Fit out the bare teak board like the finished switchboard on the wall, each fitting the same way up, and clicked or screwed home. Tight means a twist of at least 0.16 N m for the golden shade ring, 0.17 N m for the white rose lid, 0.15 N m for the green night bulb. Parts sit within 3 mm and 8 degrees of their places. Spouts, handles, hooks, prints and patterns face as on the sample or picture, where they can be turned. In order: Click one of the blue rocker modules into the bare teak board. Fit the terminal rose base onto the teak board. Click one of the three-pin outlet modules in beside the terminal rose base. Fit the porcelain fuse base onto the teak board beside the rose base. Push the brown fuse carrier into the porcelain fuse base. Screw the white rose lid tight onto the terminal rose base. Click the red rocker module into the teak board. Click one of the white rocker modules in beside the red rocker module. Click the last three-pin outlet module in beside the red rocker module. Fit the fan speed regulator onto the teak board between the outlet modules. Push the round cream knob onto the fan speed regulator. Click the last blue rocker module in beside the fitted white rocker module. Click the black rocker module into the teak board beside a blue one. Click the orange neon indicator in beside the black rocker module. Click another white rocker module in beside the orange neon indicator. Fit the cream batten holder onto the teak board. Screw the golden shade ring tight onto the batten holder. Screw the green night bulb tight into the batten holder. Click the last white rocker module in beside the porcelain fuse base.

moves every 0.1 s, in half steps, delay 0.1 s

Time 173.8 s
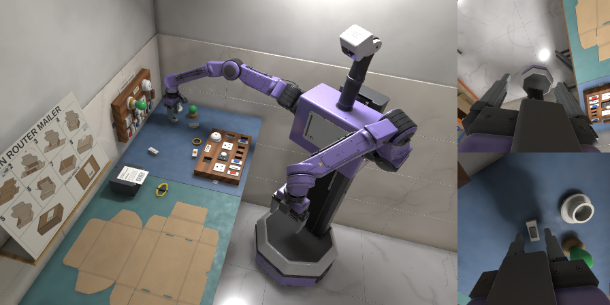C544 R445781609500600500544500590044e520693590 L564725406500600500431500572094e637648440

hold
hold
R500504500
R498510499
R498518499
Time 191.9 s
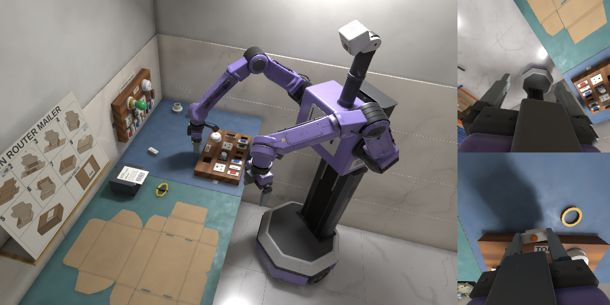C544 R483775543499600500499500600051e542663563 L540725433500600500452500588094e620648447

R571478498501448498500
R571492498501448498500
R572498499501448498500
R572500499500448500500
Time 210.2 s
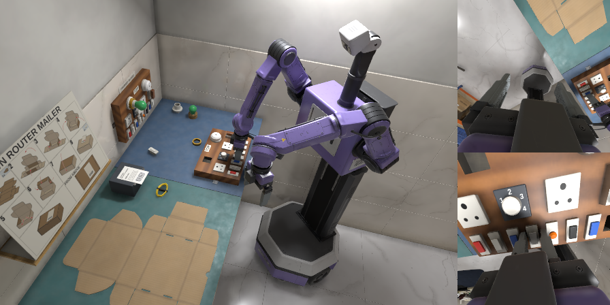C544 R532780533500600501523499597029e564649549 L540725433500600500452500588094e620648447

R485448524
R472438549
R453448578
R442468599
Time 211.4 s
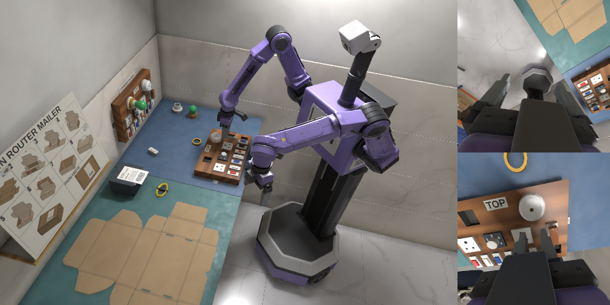C544 R516769561500600500523500597029e562644570 L540725433500600500452500588094e620648447

hold
B501500500
B510500501
B524500504
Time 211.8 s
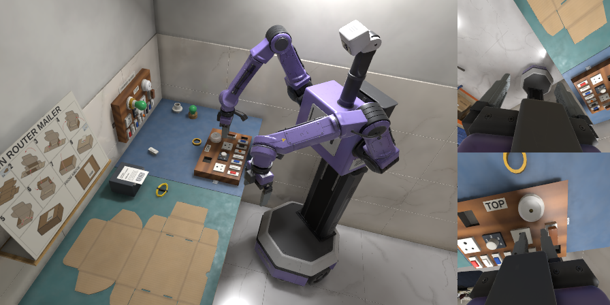C544 R516769561500600500523500597029e561644570 L540725433500600500452500588094e620648447

B538500506
B542500507
B536500506
B520500504
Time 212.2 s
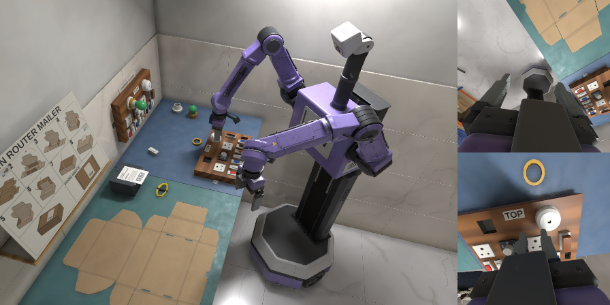C544 R504769553500600500522500598029e550644562 L530725425500600500451500587094e609648441

hold
hold
R512494507
hold
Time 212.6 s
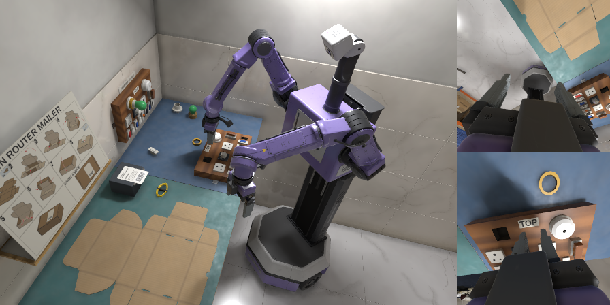C544 R499769550500600501521499598029e545644559 L526725422500600500450500587094e606648438

hold
hold
hold
hold
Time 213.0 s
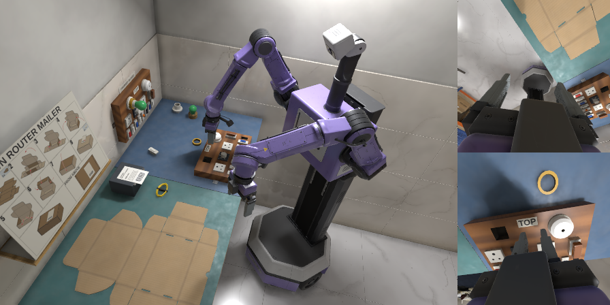C544 R499770549500600501521499598029e545644559 L525726422500600500450500587094e606648438

R496498518
R481500533500500500528
R462502566
R451500597
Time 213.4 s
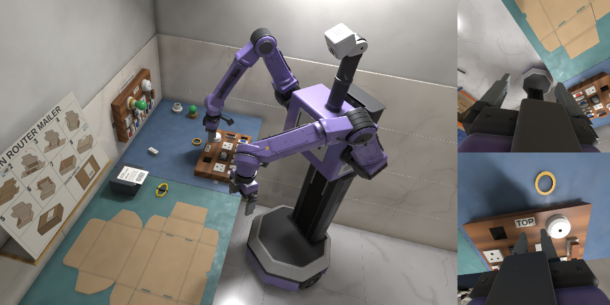C544 R499769552500600500521500598034e545645560 L526725422500600500450500587094e606648438

R444500619
R439500630
R435500635
R434502637
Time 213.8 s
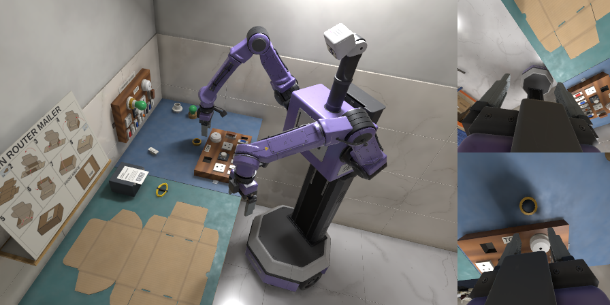C544 R490769568500600500521500598057e540647571 L526725422500600500450500587094e606648438

R434502637
R434500637
R434500637
R434500637
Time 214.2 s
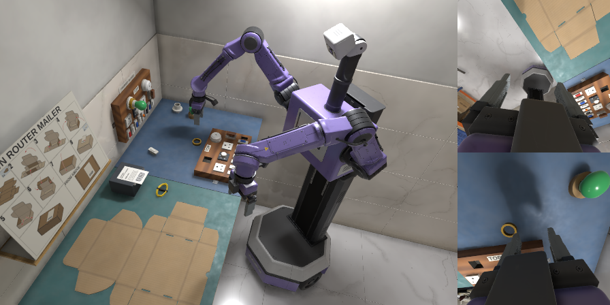C544 R479769590500600500521500598057e536653583 L526725422500600500450500587094e606648438

R435500635
R435500635
R436500631499500502500
R440500622
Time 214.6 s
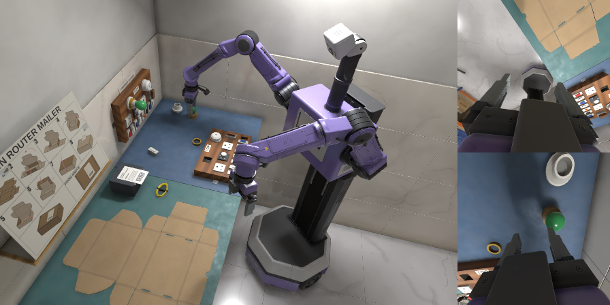C544 R469769612501600500521500598057e532662594 L526725422500600500450500587094e606648438

R454506596
R468512564
R481526533
R490534513e492532514
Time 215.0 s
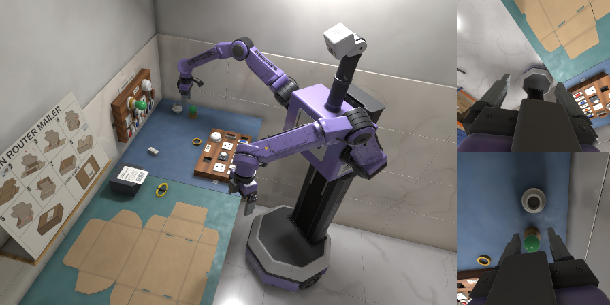C544 R461770628500600499521501598057e528674602 L526725422500600500450500587094e606648438

R497534503
R500528500
R500518500
hold
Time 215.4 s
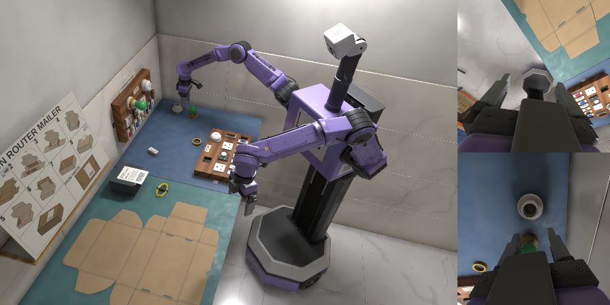C544 R459775630500600499521501598057e527678604 L526725422500600500450500587094e606648438

hold
hold
R500500500
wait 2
R491500500
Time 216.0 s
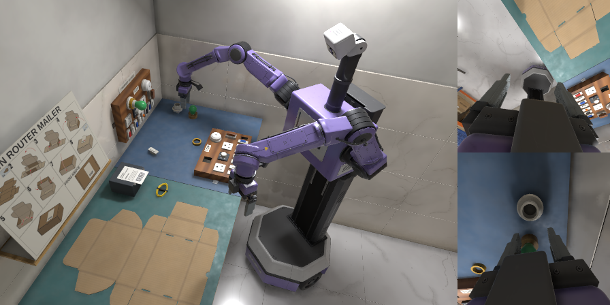C544 R459777630500600499521501598057e527679604 L526725422500600500450500587094e606648438

R481500505
R461500509
R446502514
R441510516
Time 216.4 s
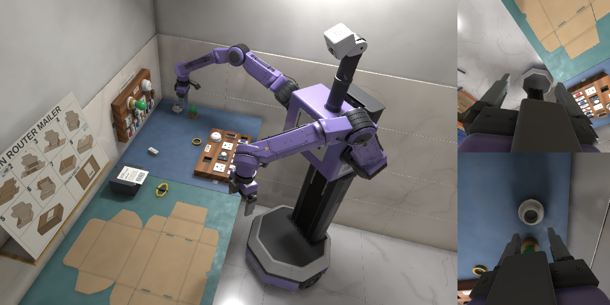C544 R457777631500600499521501598057e525682604 L526725422500600500450500587094e606648438

R448518514
R466528509
R482534505
R493532501
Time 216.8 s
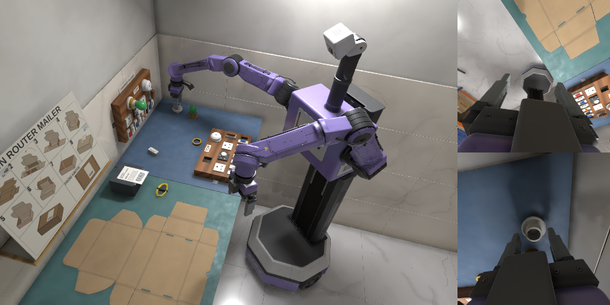C544 R448780633500600499521501598057e520694602 L526725422500600500450500587094e606648438

R497524501
R500514500
hold
R500502500
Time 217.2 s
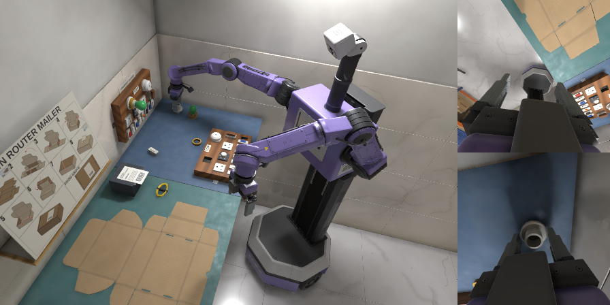C544 R447784633500600499521501598057e519699601 L526725422500600500450500587094e606648438

hold
R500500500500500500460
R500500500500500500460
R500500500500500500464
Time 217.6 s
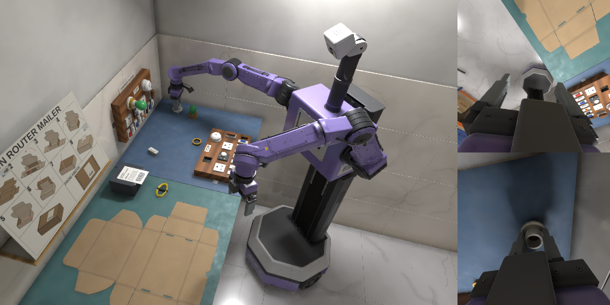C544 R447784633500600499521501598033e519700601 L526725422500600500450500587094e606648438

hold
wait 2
R502484496
R504468491
R513442466500498500500
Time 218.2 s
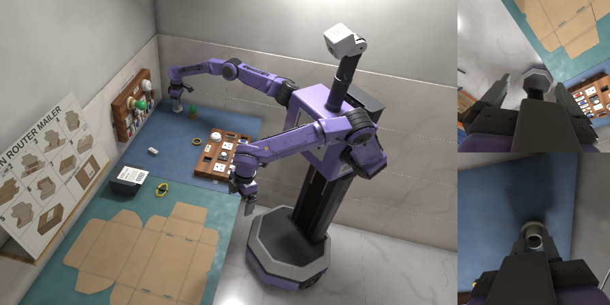C544 R447783633500600499521501598033e519699601 L526725422500600500450500587094e606648438

R525426439500496500500
R540430408500492500500
R554448386501490498500
R561470374501490498500
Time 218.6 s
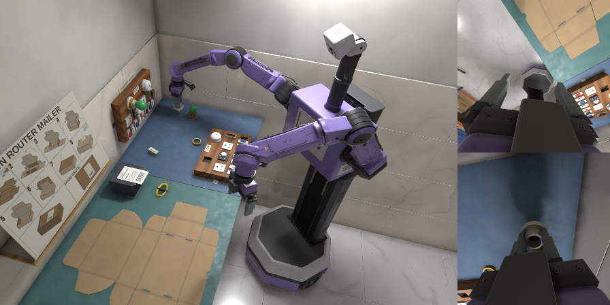C544 R450774625499600499519501598033e522684600 L526725422500600500450500587094e606648438

R564486369501490498500
R565496367501490498500
R564498364500488500500
R564500364498488499500
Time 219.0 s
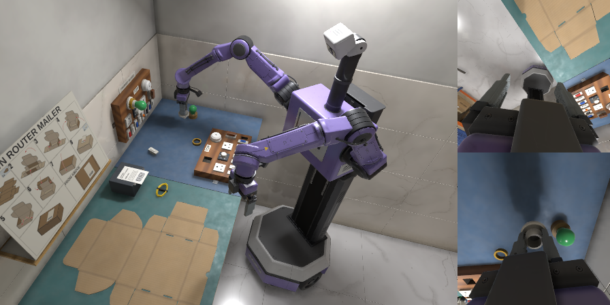C544 R461771602499600500513500599033e527667593 L526725422500600500450500587094e606648438

R564500362498488499500
R564500364499490497500
R562500363499490497500
R562500363500490500500e519466436
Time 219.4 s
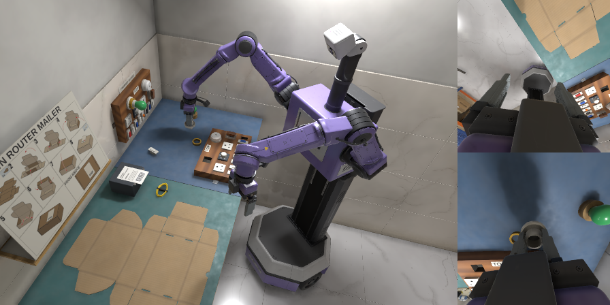C544 R471770581499600500507500600033e531658583 L526725422500600500450500587094e606648438

R562500363500488500500e520470434
R562500363500488500500
R562498363498488499500
R561500365498490499500
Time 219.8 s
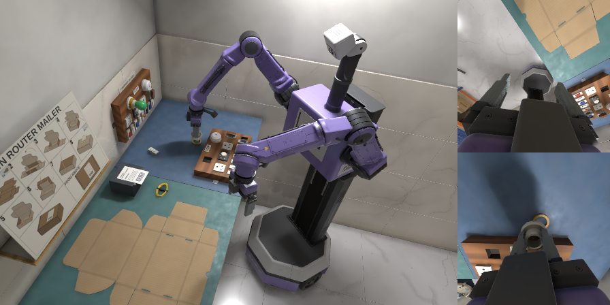C544 R480770559499600500501500600033e534652571 L526725422500600500450500587094e606648438

R561500365498490499500
R559500371498490499500
R555500380498490499500
R543500407498492499500
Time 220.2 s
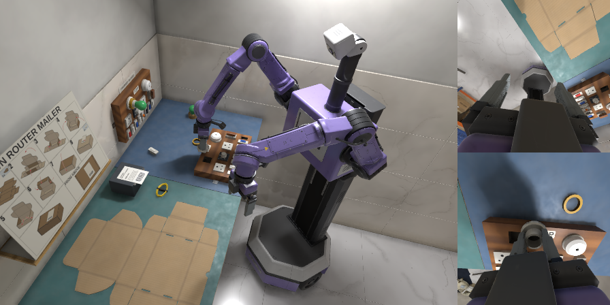C544 R490770538499600500495500600033e538650559 L526725422500600500450500587094e606648438

R529502438
R514508469
R506512487500498500500
R502512496
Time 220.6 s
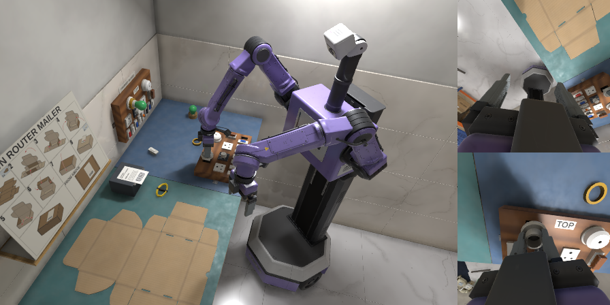C544 R495771527500600499492500600033e540649552 L526725422500600500450500587094e606648438

R501510498
R501506498500500500500
R500504500
hold
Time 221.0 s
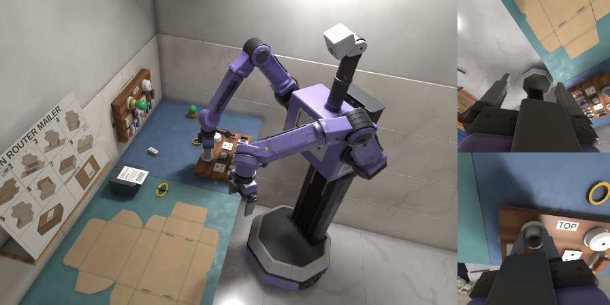C544 R495773527499600500492500600033e539650551 L526725422500600500450500587094e606648438

hold
hold
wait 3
R500502500
R500504500
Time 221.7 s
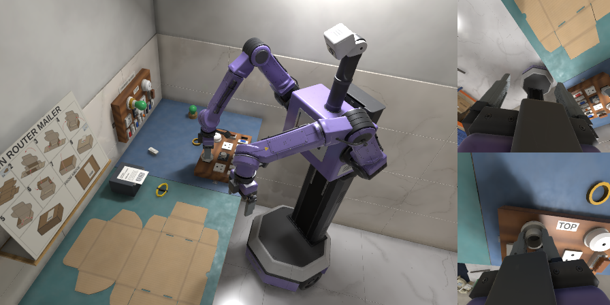C544 R495773527500600500492500600033e539650551 L526725422500600500450500587094e606648438

R500508500
R502508501
R502508501
hold
